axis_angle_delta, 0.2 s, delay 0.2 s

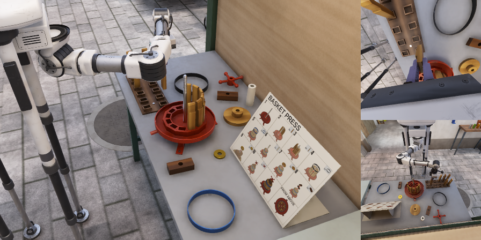R 683 144 976, 0 1 -100, 100 -1 0, 11. Base. Camera 292 -1204 1798, 25 72 -64, 94 -34 -1

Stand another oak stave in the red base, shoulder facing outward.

position: 0.8 -6.9 1.6; rotation: 0.00 0.00 -1.00 40.1; gripper: 0.0
base: 0.0 0.0 0.0
